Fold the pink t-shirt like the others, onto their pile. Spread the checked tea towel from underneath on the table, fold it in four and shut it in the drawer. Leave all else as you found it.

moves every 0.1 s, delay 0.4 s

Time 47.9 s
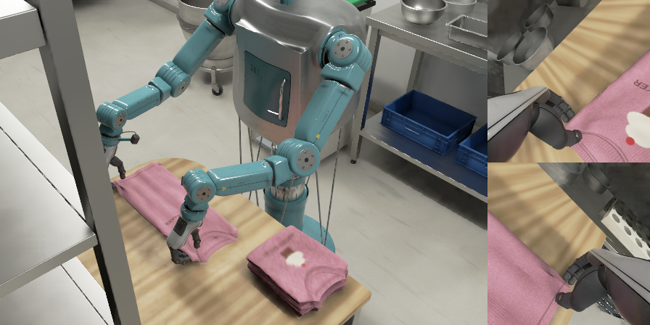C538 R401750551525594523430534437027t515526624i521568625m504568625e442698618 L465750479525594523570466563026t515474624i521433625m504432625e536698513

R506486501496491502500 L500486505498509504500
R509487500496489502500 L498488507499512504500
R513488500496487502500 L497488509499513504500
R518488500496486502500 L495488512498513505500
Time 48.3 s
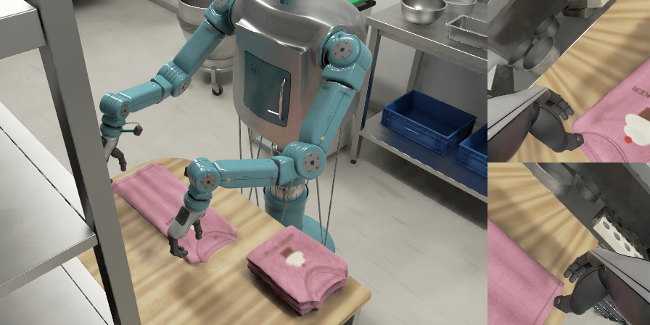C538 R402743551520596518429526435040t515520624i521574625m504574625e442701622 L465743480519597518572474564039t515480624i521426626m504426625e540700513

R521489500495486502500 L493489514498514505500
R523489499495486502500 L491489516498514505500
R525490498495486502500 L490490517498514505500
R527491497495485503500 L490491518498515505500
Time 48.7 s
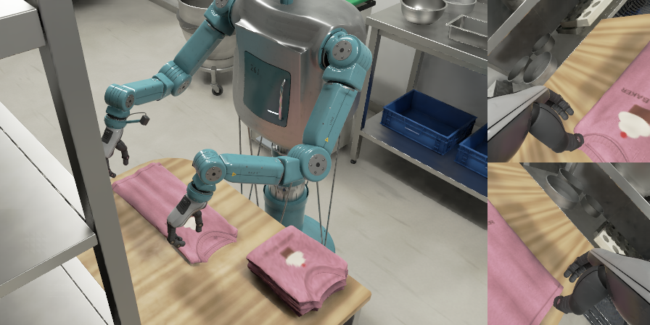C538 R405737551513598514439520423040t515520624i521575625m504575625e442702627 L464737483516598512583480552040t515480624i521426626m504425625e543701512

R529493497495485503500 L489492518498515505500
R529494497495485502500 L489494518498515506500
R528494497495484502500 L488494518499516506500
R525495496496484502500 L489496516499516504500
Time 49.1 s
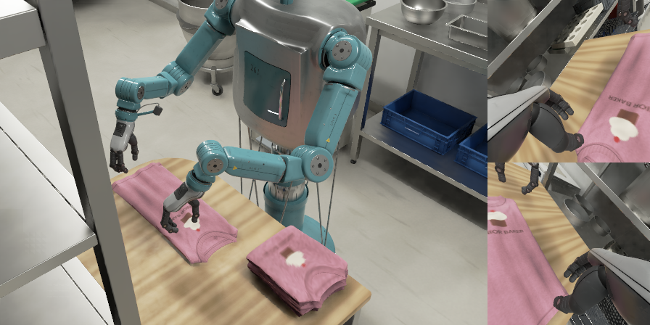C538 R415732551507599509456512411040t515519624i521575625m504575625e443705632 L461732489510599506593488535040t515480624i521426626m504425625e545702512

R523497495497484501500 L489496513499516503500
R522498495498483500500 L489497512500517502500
R521497495499483500500 L489497511500517501500
R521497494500484500500 L490498511500516500500
